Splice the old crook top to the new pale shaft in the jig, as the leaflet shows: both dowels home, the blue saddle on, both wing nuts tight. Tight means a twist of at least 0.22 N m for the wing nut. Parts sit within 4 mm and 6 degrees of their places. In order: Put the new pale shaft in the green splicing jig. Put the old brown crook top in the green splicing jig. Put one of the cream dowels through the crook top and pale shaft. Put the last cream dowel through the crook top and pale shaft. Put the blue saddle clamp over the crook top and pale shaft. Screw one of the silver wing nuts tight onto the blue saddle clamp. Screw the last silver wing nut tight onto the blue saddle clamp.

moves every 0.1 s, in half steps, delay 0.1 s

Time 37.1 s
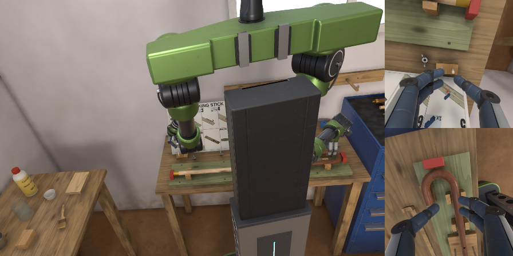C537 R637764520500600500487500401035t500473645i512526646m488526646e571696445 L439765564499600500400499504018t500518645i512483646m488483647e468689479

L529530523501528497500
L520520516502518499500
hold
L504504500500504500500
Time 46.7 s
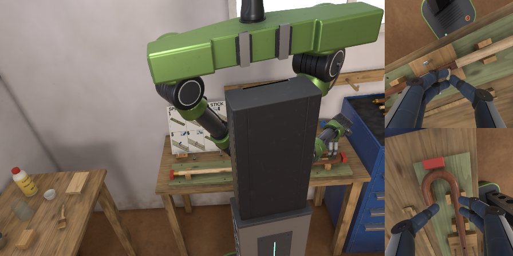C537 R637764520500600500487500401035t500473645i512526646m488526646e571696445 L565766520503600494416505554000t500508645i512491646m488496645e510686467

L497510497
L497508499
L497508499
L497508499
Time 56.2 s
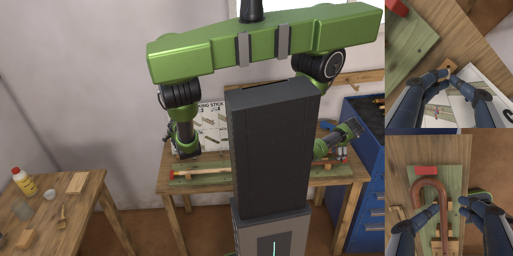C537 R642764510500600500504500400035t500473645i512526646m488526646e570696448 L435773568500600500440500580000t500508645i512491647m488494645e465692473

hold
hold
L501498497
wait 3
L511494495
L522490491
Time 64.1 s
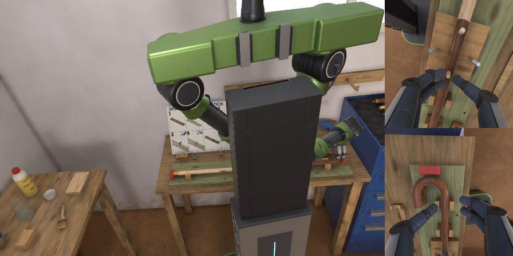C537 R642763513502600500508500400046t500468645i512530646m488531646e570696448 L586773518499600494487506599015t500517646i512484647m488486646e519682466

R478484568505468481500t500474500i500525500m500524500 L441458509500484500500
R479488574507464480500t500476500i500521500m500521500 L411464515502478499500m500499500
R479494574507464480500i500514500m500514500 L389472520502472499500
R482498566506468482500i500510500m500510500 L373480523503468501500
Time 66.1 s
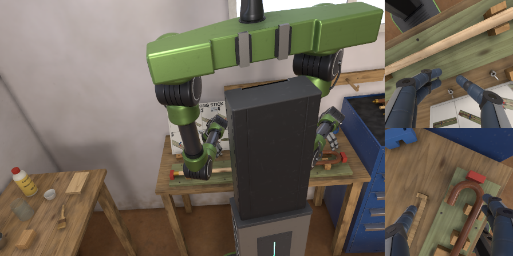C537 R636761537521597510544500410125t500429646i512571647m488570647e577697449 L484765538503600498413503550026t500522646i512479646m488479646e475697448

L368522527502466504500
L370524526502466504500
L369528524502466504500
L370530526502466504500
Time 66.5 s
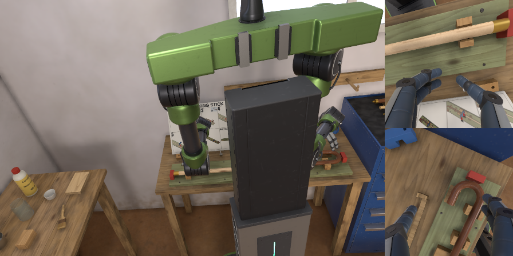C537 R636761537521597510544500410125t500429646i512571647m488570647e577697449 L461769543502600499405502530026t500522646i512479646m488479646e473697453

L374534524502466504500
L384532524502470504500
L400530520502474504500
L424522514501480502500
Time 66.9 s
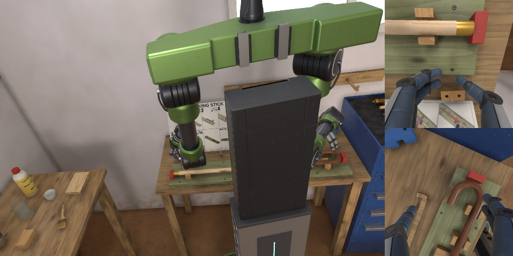C537 R636761537522597510544500410125t500429646i512571647m488570647e577697449 L438775547501600499401501510026t500522646i512479646m488479646e469695464

L449514508501486502500
L474506504
hold
hold
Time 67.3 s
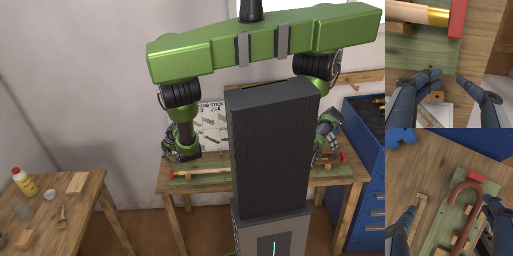C537 R636761537522597510544500410125t500429646i512571647m488570647e577697449 L428779549500600500400500500026t500522646i512479646m488479646e465693471

hold
hold
hold
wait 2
B499499500
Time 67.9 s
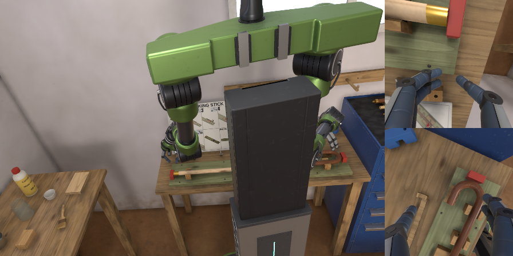C537 R636761537522597510544500410125t500429646i512571647m488570647e577697449 L427779549500600500400500500026t500522646i512479646m488479646e465693471

B499498500
B500496501
B504489505
B509478510
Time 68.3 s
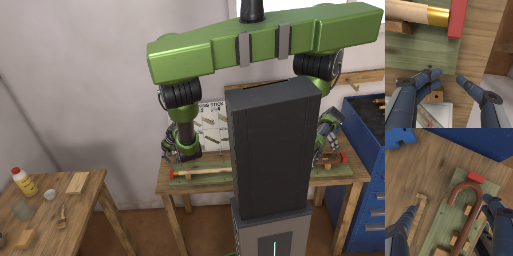C537 R636761536522597510544500410125t500429646i512571647m488570647e578697449 L428779549500600500400500500026t500522646i512479646m488479646e466693471

B515466515
B519455520
B522447524
B523443525
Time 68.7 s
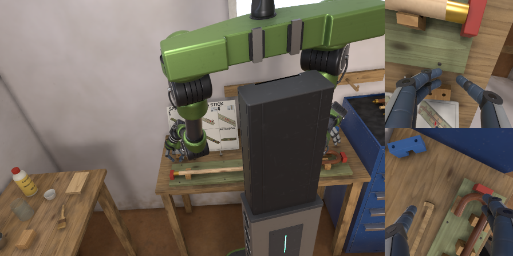C537 R643761548522597511548500412125t500429646i512571647m488570647e589697458 L435779552500600500400500496026t500522646i512479646m488479646e477692475

B524442526
B524444526
B522449524
B519456520
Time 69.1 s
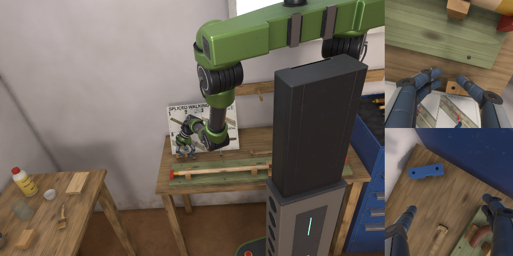C537 R658761570520597513555500416125t500429646i512571647m488570647e610697476 L450778558500600500401500488026t500522646i512479646m488479646e496692485

B514465516
R496496495 B510476511
B504489505
hold
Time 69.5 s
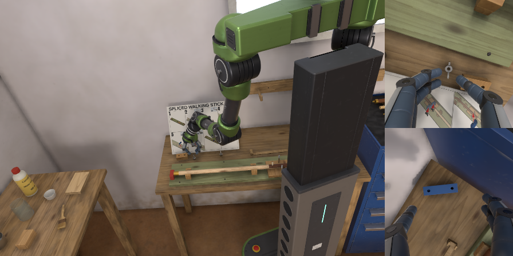C537 R665762585519597513559499419125t500429646i512570647m488570647e621697488 L458779563500600499401500483026t500522646i512479646m488479646e508693491

hold
hold
hold
hold
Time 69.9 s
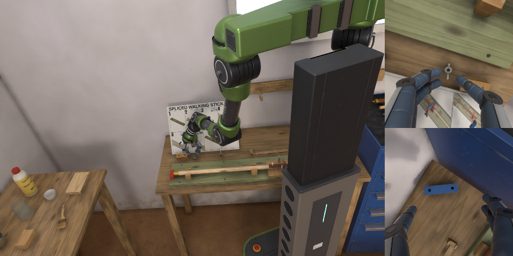C537 R664761584520597514559500419125t500429646i512570647m488570647e622697488 L457779561500600500401500483026t500522646i512479646m488479646e508693491

hold
hold
hold
hold
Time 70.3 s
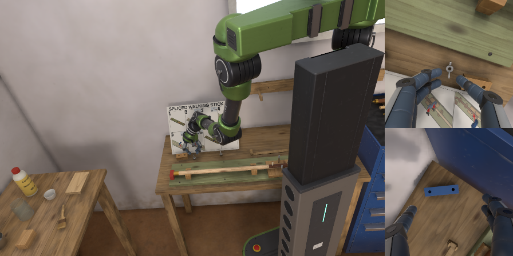C537 R665761586519597514559500419125t500429646i512570647m488570647e622697489 L458779563500600500401500483026t500522646i512479646m488479646e508692492

hold
hold
R502506506
R505514513 L499498498
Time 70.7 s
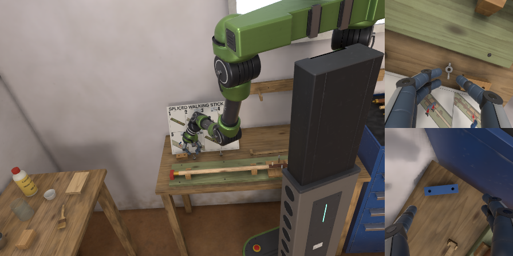C537 R665761585520597514559500419125t500429646i512570647m488570647e622697489 L458779562500600500401500483026t500522646i512479646m488479646e508693491

R509526522
R510538530 L497500497
R513546536503500501500
R512548534
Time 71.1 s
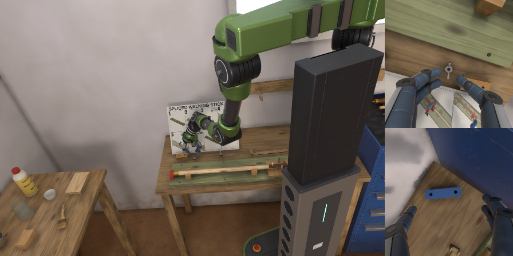C537 R666765589520597514559500419125t500429646i512570647m488570647e624697492 L457779562500600500401500483026t500522646i512479646m488479646e508693491

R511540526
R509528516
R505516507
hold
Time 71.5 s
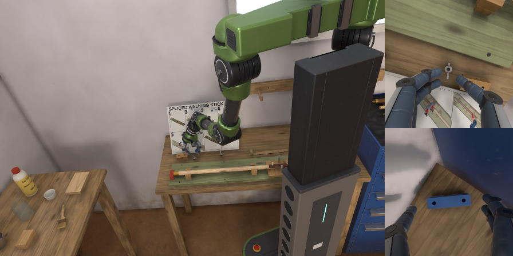C537 R668773594519597514559500419125t500429646i512570647m488570647e627697498 L457779562500600500401500483026t500522646i512479646m488479646e508692492

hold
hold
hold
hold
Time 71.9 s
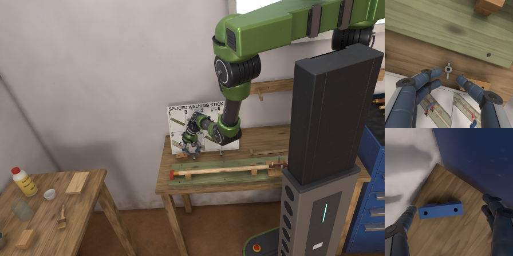C537 R668774595519597515559501419125t500429646i512570647m488570647e628697499 L457779562500600500401500483026t500522646i512479646m488479646e508692492

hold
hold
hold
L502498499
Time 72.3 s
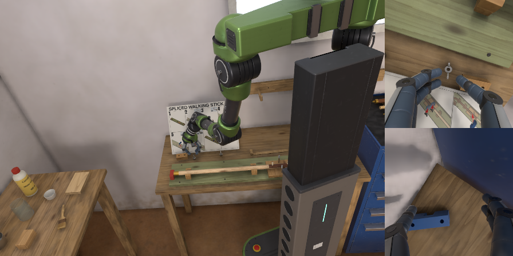C537 R668774595519597515559501419125t500429646i512570647m488570647e628697499 L457779562500600500401500483026t500522646i512479646m488479646e508692492

hold
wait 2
R491496499496498502500 L500500496
R477494503493498505500
R459492511490496513500 L498500494
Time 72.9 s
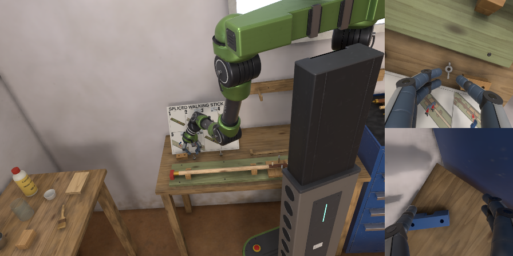C537 R668774595519597514559500419125t500429646i512570647m488570647e628697499 L457779562500600500401500483026t500522646i512479646m488479646e508692492

R442492518486496519500 L498498494
R431496522484494524500
R432498524483494522500
R445502519486494519500
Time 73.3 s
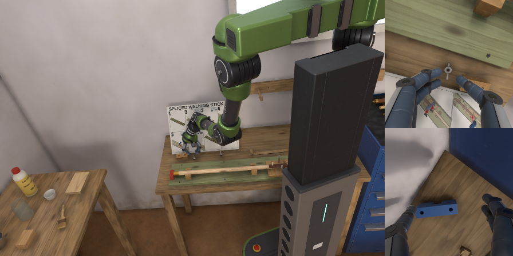C537 R659773597509599507561500421125t500429646i512570647m488570647e629697503 L457779562500600500401500483026t500522646i512479646m488479646e508693491

R464504513490496513500
R481502506
hold
hold
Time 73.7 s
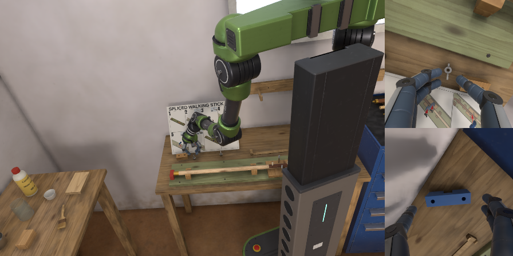C537 R651774600501600500563499423125t500429646i512570647m488570647e631697508 L457779562500600500401500483026t500522646i512479646m488479646e509693491

hold
R499500498
hold
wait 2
R501508497
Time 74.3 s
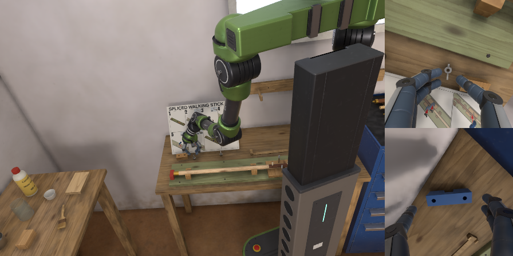C537 R650774600500600500563500423125t500429646i512570647m488570647e631697508 L457779562500600500401500483026t500522646i512479646m488479646e508693491

R501520497
R501538497
R500548500
R500544500
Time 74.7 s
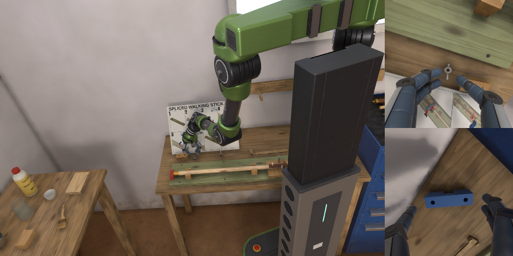C537 R650777600500600500563500423125t500429646i512570647m488570647e631696509 L457779562500600500401500483026t500522646i512479646m488479646e508693491

R500530500
R499516498
hold
hold
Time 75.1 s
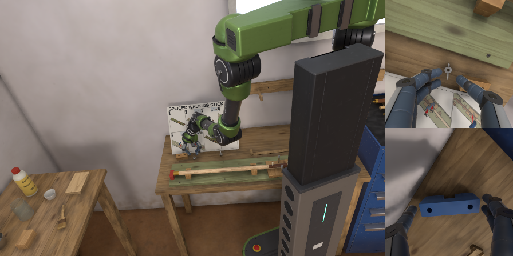C537 R650784600500600500563500423125t500429646i512570647m488570647e632696512 L457779562500600500401500483026t500522646i512479646m488479646e508693491

Rt500504500i500497500m500497500
Rt500505500i500496500m500496500
Rm500496500
Rt500504500i500497500m500496500
Rt500504500i500496500m500496500
Rt500504500m500496500
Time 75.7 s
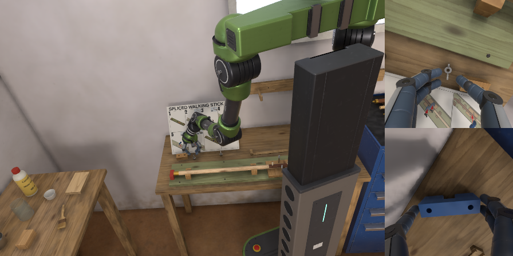C537 R650784600500600500563500423111t500436646i512564647m488563647e632696512 L457779562500600500401500483026t500522646i512479646m488479646e509693491

Rt500504499i500497499m500497499
Rt500504499i500497499m500496499
Rt500499500i500496500m500501500
Rt500505501i500497501m500496501
Rt500515502i500491502m500489502
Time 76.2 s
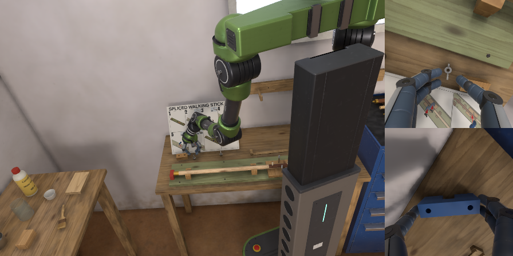C537 R650784600500600500563500423106t500438645i512561646m488562646e632696512 L457779562500600500401500483026t500522646i512479646m488479646e509693491

Rt500525501i500484502m500482502
Rt500526501i500481502m500480502
R501494497t500525500i500479501m500478501
R501490497
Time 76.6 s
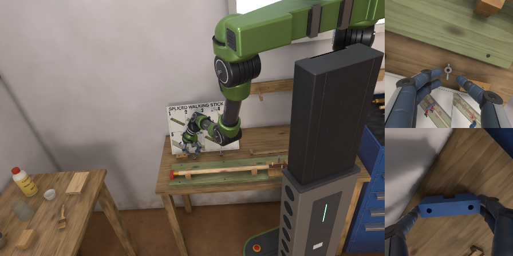C537 R650784600500600500563500423102t500442645i512561647m488561647e632696512 L457779562500600500401500483026t500522646i512479646m488479646e509693491

R501480497
R499470498
R499460498
R499456498
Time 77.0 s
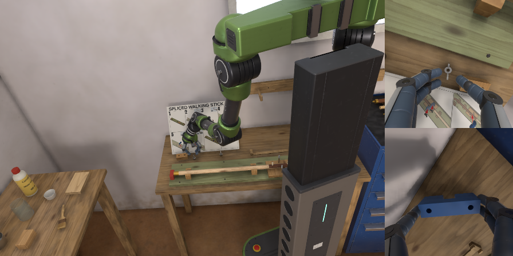C537 R651780600500600500563500423102t500442645i512561647m488560647e632696511 L457779562500600500401500483026t500522646i512479646m488479646e509693491

R499462498
R499470498
hold
hold
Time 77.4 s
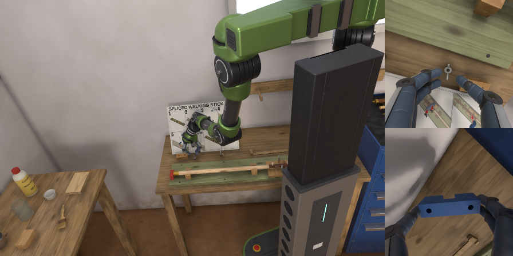C537 R650774600500600500563500423102t500442645i512561647m488560647e631697509 L457779562500600500401500483026t500522646i512479646m488479646e509693491

hold
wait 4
R498496494500496500500
R494492492500492500500
R485486485501482502500
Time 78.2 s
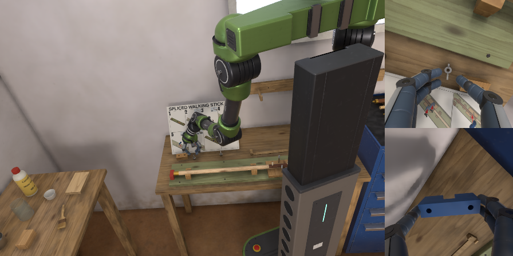C537 R650774600500600500564500423102t500442645i512561647m488560647e631697508 L457779562500600500401500483026t500522646i512479646m488479646e509693491

R476482480501474502500
R468478470501464502500
R462474466500458500500
R457472459500454500500
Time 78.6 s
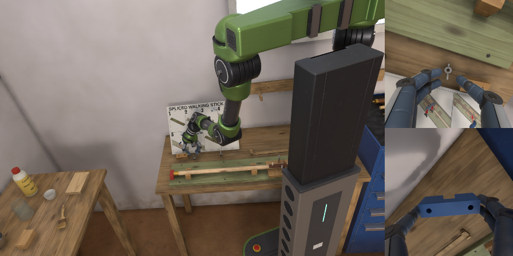C537 R646771596500600500576500435102t500442645i512561647m488560647e630697506 L457779562500600500401500483026t500522646i512479646m488479646e509693491

R454472458500454500500
R451474455499454503500
R448476452499454503500
R446476449498454501500
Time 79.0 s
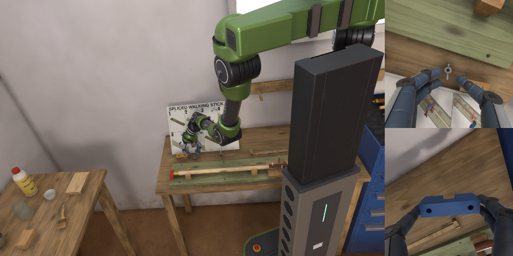C537 R638766589499600500591501459102t500442645i512561647m488560647e628697501 L457779562500600500401500483026t500522646i512479646m488479646e508693491

R443478446500454500500
R441478442500454500500
R438478439498454501500
R437480437498454501500
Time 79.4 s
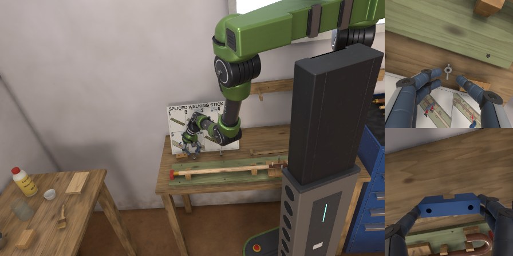C537 R628762579500600500599500487102t500442645i512561647m488560647e626697494 L457779562500600500401500483026t500522646i512479646m488479646e508693491

R434482436498454501500
R433484433500454500500
R432484431500454500500
R432486426500454500500
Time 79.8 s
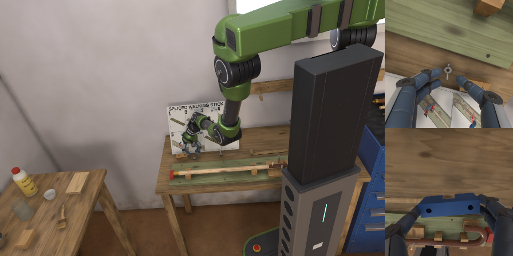C537 R616759568501600500599499515102t500442645i512561647m488560647e625697486 L457779562500600500401500483026t500522646i512479646m488479646e508693491

R432488424498454501500
R432490424499454498500
R432490424500454500500
R434492424500454500500
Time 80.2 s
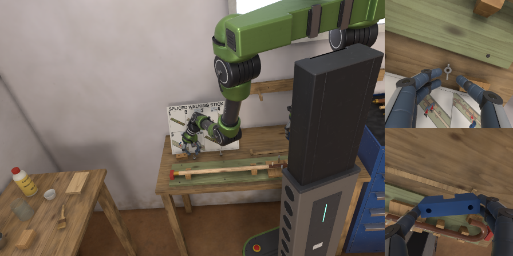C537 R604757555502600500591498542102t500442645i512561647m488560647e628696478 L457779561500600500401500483026t500522646i512479646m488479646e508693491

R435496423498454501500
R437498427500454500500
R440500428500454500500
R443500431500454500500
